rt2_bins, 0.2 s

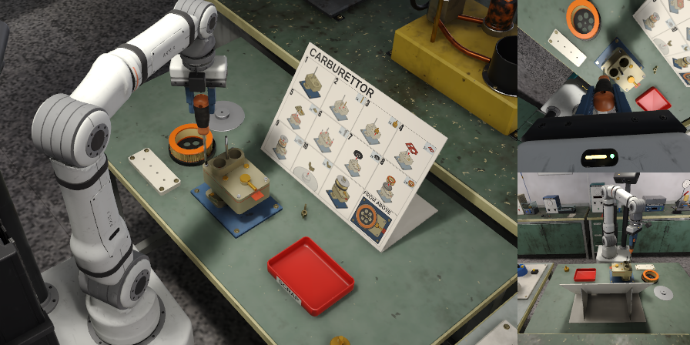R 378 163 277, 0 0 -100, 78 -62 0, 31. Base. Camera -184 -829 1292, 40 55 -73, 81 -58 0

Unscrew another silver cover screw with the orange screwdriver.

0 127 128 128 129 128 219 255 128 128 128
